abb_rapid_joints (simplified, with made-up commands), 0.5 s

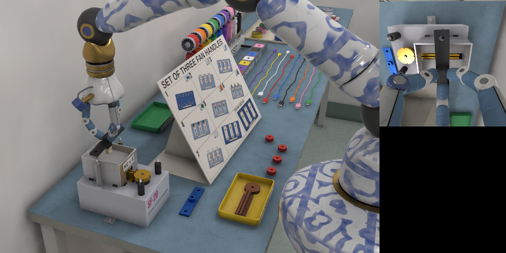R joints -3 48 1 67 -1 65 34, 641 31 190, -1 -1 -100, 86 -50 0, 13, tips 0 -15 146, 13 7 146, -12 7 146. Torso joints 589. Base. Camera 122 797 714, 33 -81 -49, -92 -38 0
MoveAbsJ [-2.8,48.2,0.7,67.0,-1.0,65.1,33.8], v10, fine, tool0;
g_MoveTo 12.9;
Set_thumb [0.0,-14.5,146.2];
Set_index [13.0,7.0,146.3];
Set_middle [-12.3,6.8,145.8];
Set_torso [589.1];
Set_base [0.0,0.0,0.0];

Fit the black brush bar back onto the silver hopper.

MoveAbsJ [-2.8,48.9,0.6,68.1,-0.9,63.0,33.9], v30, fine, tool0;
g_MoveTo 0.1;
Set_thumb [0.0,-6.6,142.3];
Set_index [4.8,-0.7,141.3];
Set_middle [-5.8,2.9,142.4];
